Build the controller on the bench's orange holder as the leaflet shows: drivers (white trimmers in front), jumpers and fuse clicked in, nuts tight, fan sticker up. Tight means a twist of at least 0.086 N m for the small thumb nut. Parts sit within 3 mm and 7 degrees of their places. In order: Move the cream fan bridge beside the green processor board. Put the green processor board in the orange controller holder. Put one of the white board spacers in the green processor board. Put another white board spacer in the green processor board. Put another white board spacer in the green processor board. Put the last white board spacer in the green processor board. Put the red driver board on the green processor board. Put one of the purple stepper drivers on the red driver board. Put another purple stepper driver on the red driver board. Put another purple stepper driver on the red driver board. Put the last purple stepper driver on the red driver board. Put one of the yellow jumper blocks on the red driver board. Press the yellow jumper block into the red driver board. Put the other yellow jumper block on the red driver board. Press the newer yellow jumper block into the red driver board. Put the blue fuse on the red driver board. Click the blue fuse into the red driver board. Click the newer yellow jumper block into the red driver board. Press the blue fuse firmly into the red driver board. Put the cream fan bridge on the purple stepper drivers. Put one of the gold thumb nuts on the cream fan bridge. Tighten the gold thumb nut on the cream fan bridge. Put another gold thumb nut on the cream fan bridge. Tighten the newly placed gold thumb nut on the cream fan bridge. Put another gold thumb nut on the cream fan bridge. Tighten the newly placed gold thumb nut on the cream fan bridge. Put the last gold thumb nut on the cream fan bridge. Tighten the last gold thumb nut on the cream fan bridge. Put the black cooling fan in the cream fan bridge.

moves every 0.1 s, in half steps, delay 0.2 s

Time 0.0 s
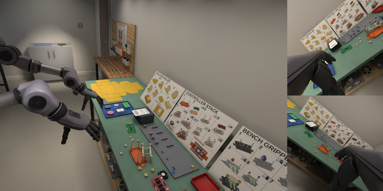C526 R449613376500600500591500542096t515488623i526605624m505606625r484606622l460602603e350575341 L430643482500600501410500457096t515512623i526395624m505394625r484394622l460398603e332562467

hold
Rm500498500
Rm500481499r501490501l500498501
Rm500456485r504458494l505476507
Rm500445462r505437467l511447495
Ri500499500m500458456r504448447l512439467
Rm500482468r501477457l507461453
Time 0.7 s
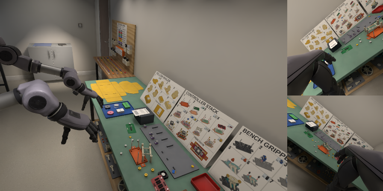C526 R449613376500600500591500542086t515488623i526605624m505573618r486578621l463588609e350575341 L430643482500600501410500457096t515512623i526395624m505394625r484394622l460398603e332562467

Rr500496478l502489465
Ri500501500m500499494r500499493l499502485
Ri500499501m500500496r500500495l500501494
Rt500503501i499492501 L505496505502500498500
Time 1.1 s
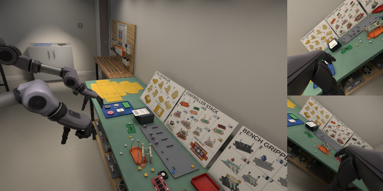C526 R449613376500600500591500542071t515488623i526604625m505544578r489540571l473537564e350575341 L430643482500600501410500457096t515512623i526395624m505394625r484394622l460398603e332562467

Rt500507501i499488501r500501498 L510490517503500494500
Rt500510501i499488500 L522476534508500487500
Rt500511501i499489500 L535462552513500478500
Rt500511500i499490500 L549442573518502470500
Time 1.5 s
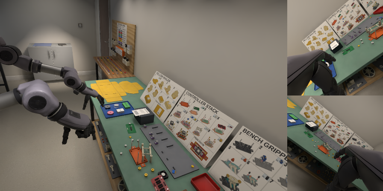C526 R449613376500600500591500542062t515493624i525595626m505544575r489540566l473537560e350575341 L431641484503600503410504457096t515512623i526395624m505394625r484394622l460398603e332562467

Rt500511500i499489500 L558422592525502461500
Rt500511500i500495500 L561404599529504456500
Rt500510500i500495500 L556392598530506452500
Rt500509500i499491499m500499498r500500499l500500499 L552380594532506452500
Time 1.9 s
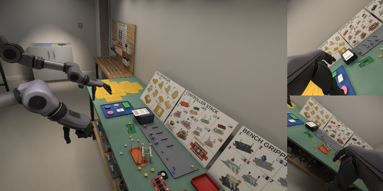C526 R449613376500600500591500542041t515506624i524581626m505544575r489540566l473537560e350575341 L443627501527594518414533461096t515512623i526395624m505394625r484394622l460398603e332561473

Rt500498500i500499500m500499500r500500499l500500499 L543374587532506452500
Rt500499500i500501500r500499500l500501500 L534366580532508452500
Rt500502500i500498500r500500501l500500501 L523366572533510456500
Rt500502500i500501500 L514364561533510456500
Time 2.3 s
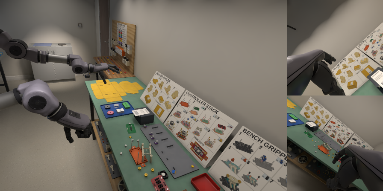C526 R449613376500600500591500542032t515513625i523576625m505543574r489540565l473537559e350575341 L455600522559572536430568477096t515512623i526395624m505394625r484394622l460398603e333557482

L504370550533512458500
L497388541530510464500
L493410529523508471500
L494436517516506480500
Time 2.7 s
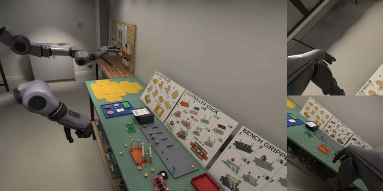C526 R449613376500600500591500542031t515514625i523578625m505543575r489540567l473537560e350575341 L458570535580540544455589502096t515512623i526395624m505394625r484394622l460398603e333553491

L495462509510504487500
L497480504507502493500
L498492502
hold
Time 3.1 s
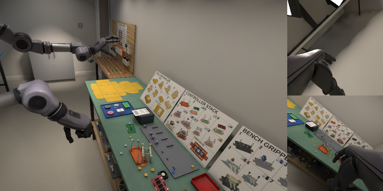C526 R449613376500600500591500542032t515514625i523578626m505543575r489540567l473537560e350575341 L458557538586524544468594513096t515512623i526395624m505394625r484394622l460398603e333551495

hold
L500502500
R500506500e500506500 L500506500e500504500
R500516500e500516500 L500516500e500514500
R500526500e500528500 L500526500e500526500
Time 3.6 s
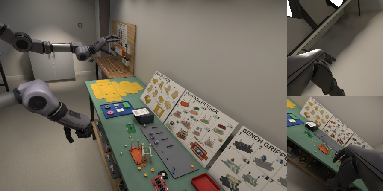C526 R449613376500600500591500542032t515514625i523578626m505543575r489540567l473537560e350575341 L457556538586523545468594514096t515512623i526395624m505394625r484394622l460398603e333551495

R500536500e500536500 L500536500e500536500
R500544500e500542500 L500544500e502538502
R500550500e498542502 L500552500e504534501
R500548500e498542500 L500548500e504536501
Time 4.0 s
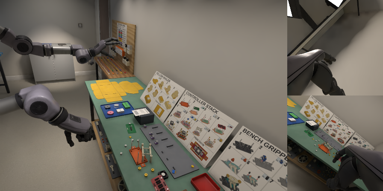C526 R449618376500600500591500542032t515514625i523578626m505543575r489540567l473537560e350581342 L458562538586523545468594514096t515512623i526395624m505394625r484394622l460398603e333556495

R500542500e500542500 L500542500e502540500
R500540500e500542498 L500540500e500542500
R500540500e500542500 L500542500e500540500
R500544500e500542500 L500544500e500540500
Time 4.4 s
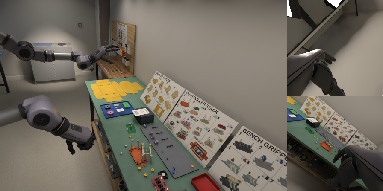C526 R449628376500600500591500542032t515514625i523578626m505543575r489540567l473537560e350589342 L458572538587523545468594514096t515512623i526395624m505394625r484394622l460398603e334564496

R500542500e500542500 L500540500e500540500
R500536500e500540498 L500536500e500540500
R500538500e500540498 L500540500e500540500
R500540500e500542500 L500540500e500542500
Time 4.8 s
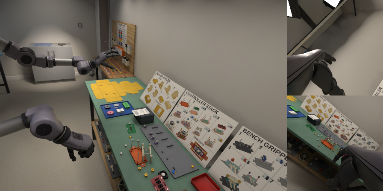C526 R449638376500600500591500542032t515514625i523578626m505543575r489540567l473537560e350598342 L458581538587523545468594514096t515512623i526395624m505394625r484394622l460398603e334573496

R500542500e500542500 L500540500e500540500
R500540500e500540500 L500540500e500538500
R500538500e500540500 L500538500e500538500
R500538500e500540500 L500538500e500540500
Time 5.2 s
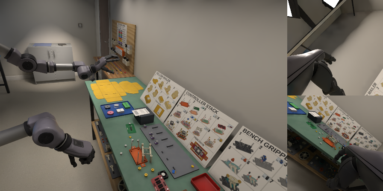C526 R449646376500600500591500542032t515514625i523578626m505543575r489540567l473537560e350607342 L458590538586523545468594514096t515512623i526395624m505394625r484394622l460398603e334581496

R500538500e500540498 L500538500e500542500
R500540500e500542498 L500542500e500542500
R500542500e500542500 L500542500e500540500
R500542500e500542500 L500542500e500542500
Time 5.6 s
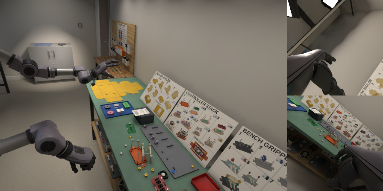C526 R449655376500600500591500542032t515514625i523578626m505543575r489540567l473537560e350616342 L458598538586523545468594514096t515512623i526395624m505394625r484394622l460398603e334590496

R500538500e500540500 L500538500e500540500
R500536500e500540498 L500536500e498542500
R500528500e502538498 L500526500e496544499
R500518500e502528498 L500518500e496532500
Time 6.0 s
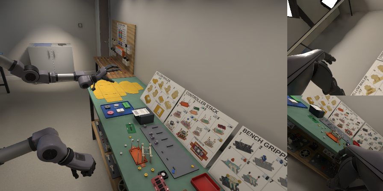C526 R449663376500600500591500542032t515514625i523578626m505543575r489540567l473537560e350625342 L458607538586523545468594514096t515512623i526395624m505394625r484394622l460398603e334599496

hold
hold
hold
hold
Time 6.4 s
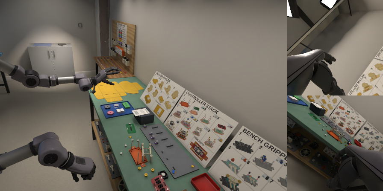C526 R448667376500600500591500542032t515514625i523578626m505543575r489540567l473537560e350630341 L458611538586523545468594514096t515512623i526395624m505394625r484394622l460398603e333606495

hold
B501501502
B508507511
B519517527
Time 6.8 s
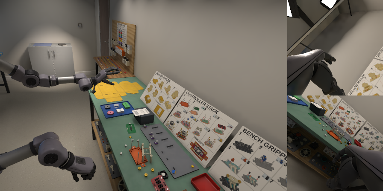C526 R449667376500600500591500542032t515514625i523578626m505543575r489540567l473537560e350630341 L458611538586523545468594514096t515512623i526395624m505394625r484394622l460398603e333605495

B530527542
B536533549
B535532548
B528526540
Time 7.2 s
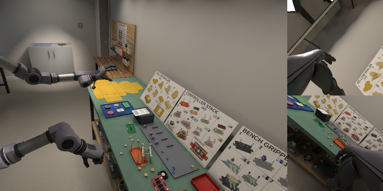C526 R455667401500600500586500550032t515514625i523578626m505543575r489540567l473537560e358630354 L449611564582523552467594511096t515512623i526395624m505394625r484394622l460398603e330605507

B517515524
B508504512
B509496517
B518493533
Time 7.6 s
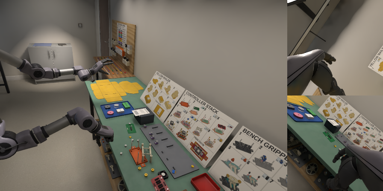C526 R460668432500600500581500559032t515514625i523579626m505543575r489540567l473537560e370630378 L437610593577523560466594508096t515512623i526395624m505394625r484394622l460398603e324605526

L503496506500500498500 B528492549
B532491556
B531492553
B525493542
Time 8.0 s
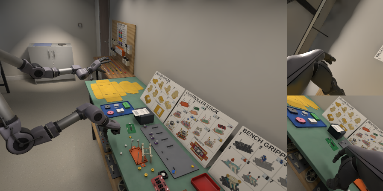C526 R467667451500600500574500567032t515514625i523579626m505543575r489540567l473537560e381630386 L428611609570523568466594504096t515512623i526395624m505394625r484394622l460398603e322605530

L498502498 B514496524
hold
hold
hold
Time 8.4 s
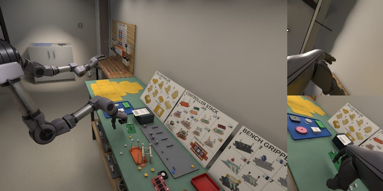C526 R473667472500600500566500575032t515514625i523579626m505543575r489540567l473537560e396630401 L416611624562522575466594500096t515512623i526395624m505394625r484394622l460398603e319605535

hold
hold
hold
hold
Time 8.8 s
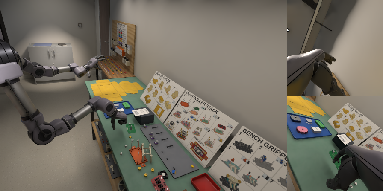C526 R472667471500600500567500575032t515514625i523579626m505543575r489540567l473537560e396630400 L416611623562523575466594500096t515512623i526395624m505394625r484394622l460398603e319605535

R500490500t500496500i500504500
R500476500t500495500i501505500
R500458500
R502450500
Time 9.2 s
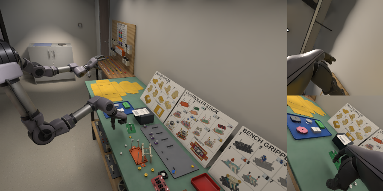C526 R472666471500600500566500575034t515512625i524580626m505543575r489540567l473537560e396630400 L416611623562523575466594500096t515512623i526395624m505394625r484394622l460398603e319605535

R507458495500504498500
R514474484498510498500
R528488468495518495500
R545496452491528491500
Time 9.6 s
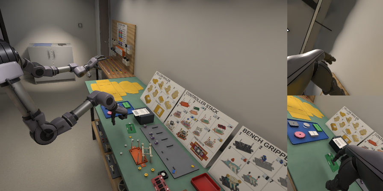C526 R473657470501600500568499573039t515509625i524583625m505543575r489540567l473537560e398629400 L416611623562523575466594500096t515512623i526395624m505394625r484394622l460398603e319605535

R559502436489536489500
R568502429486542488500
R575500424484546488500
R576500426485546490500
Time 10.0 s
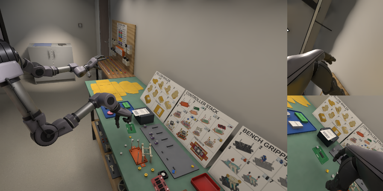C526 R484656458506600492583499556039t515509625i524583625m505543575r489540567l473537560e402628396 L416611623562523575466594500096t515512623i526395624m505394625r484394622l460398603e319605535

R575500424483544490500
R575500424481546490500
R574500426481544492500
R572502429481544494500
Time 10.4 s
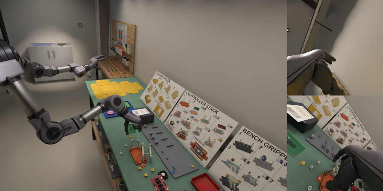C526 R500656441508597478597497526039t515509625i524583625m505543575r489540567l473537560e409624395 L416611623562523575466594500096t515512623i526395624m505394625r484394622l460398603e319605535

R559502442483536496500
R547504456488528497500
R527514475492516499500
R512526486496508499500
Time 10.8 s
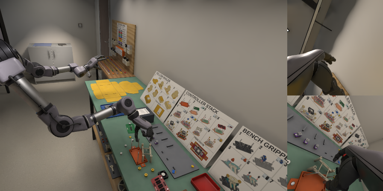C526 R514656427503594465600496497039t515509625i524583625m505543575r489540567l473537560e418619401 L416611623562523575466594500096t515512623i526395624m505394625r484394622l460398603e319605535

R501542496
R498548500498500500500
R498538500
R502522500
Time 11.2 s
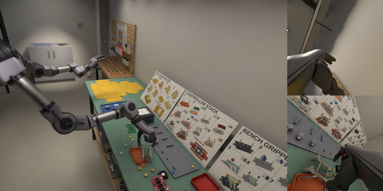C526 R517663424501593463600495491039t515509625i524583625m505543575r489540567l473537560e420618405 L416611623562523575466594500096t515512623i526395624m505394625r484394622l460398603e319605535

R502512500
hold
hold
hold
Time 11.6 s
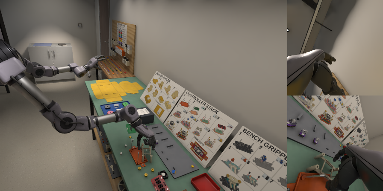C526 R517667424501593462600496492039t515509625i524583625m505543575r489540567l473537560e419618407 L416611623562523575466594500096t515512623i526395624m505394625r484394622l460398603e319605535

R502512502
R506524503
R506526503
R502520500t500502500i500498500
R500514498t500505500i500495500
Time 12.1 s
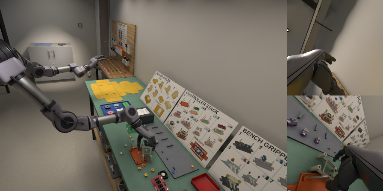C526 R517670425501593462600496492039t515509625i524583625m505543575r489540567l473537560e420618408 L416611623562523575466594500096t515512623i526395624m505394625r484394622l460398603e319605535

R500508498
Ri500495500
Rt500502500i500495500
Rt500502500i500495500
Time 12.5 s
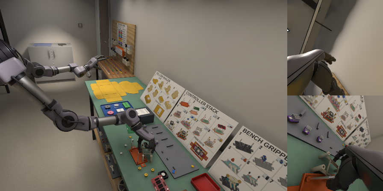C526 R518673424501593462600496492033t515513625i523580625m505543575r489540567l473537560e420618410 L416611623562523575466594500096t515512623i526395624m505394625r484394622l460398603e319605535

Rt500501500i500497500
R500498498t500509499i499491499m500500498r500500498l500500498
R500488498t501518497i499484497m500500497r500500497
R500476500t502520497i499482496m500500497r500500497l500500497
R500456500t502522496i498479495m500500497r500500497
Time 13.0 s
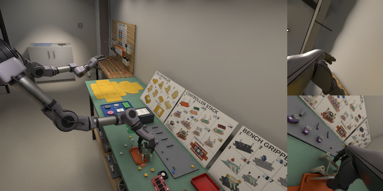C526 R518673424501593462600495492030t515514625i523576626m505543574r489540566l473537559e420618410 L416611623562523575466594500096t515512623i526395624m505394625r484394622l460398603e319605535

R500438500t503521496m500500497r500500497l500500498
R502428500m500500497r500500497l500500498
R502424500t504521496i498479495m500500497r500500497l500500498
R500426500
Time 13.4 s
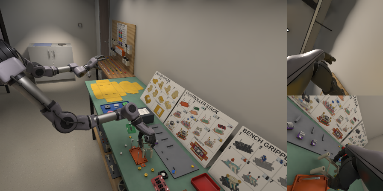C526 R518662424501593462600495492028t513516624i523575626m505543570r489540562l473537556e420618406 L416611623562523575466594500096t515512623i526395624m505394625r484394622l460398603e319605535

R497434504500498500500m500500497r500501497l500501498
R486452514500492500500
R471472528500484500500t504521496m500500497r500501498l500501498
R452490548502474502500
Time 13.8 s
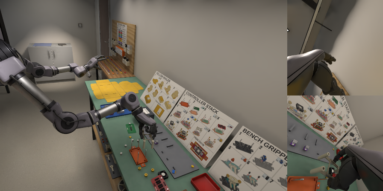C526 R517647425502593462600495493028t514516624i523575626m505543566r488541558l473538554e423616403 L416611623562523575466594500096t515512623i526395624m505394625r484394622l460398603e319605535

R437500564502464502500m500501498r500501499l500501498
R428500573502458500500
R425500578502456500500
R421502578502456502500
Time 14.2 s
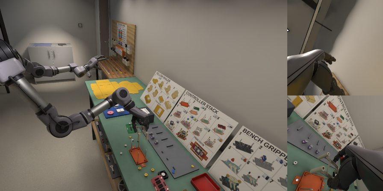C526 R506645436510593465599495515029t514516624i523575626m505544564r488542557l473539552e416620401 L416611623562523575466594500096t515512623i526395624m505394625r484394622l460398603e319605535

R421502580502456502500
R421502580502454502500
R423502580502454502500
R430500573502458502500
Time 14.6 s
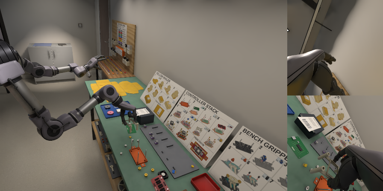C526 R490645454521593471588495546029t514516624i523575626m505544563r488542556l472539551e404627405 L416611623562523575466594500096t515512623i526395624m505394625r484394622l460398603e319605535

R436502566502462502500
R452512550502472502500t505521496i498478494m500501499r500501499l500501499
R468524532502482502500
R486542516502490500500
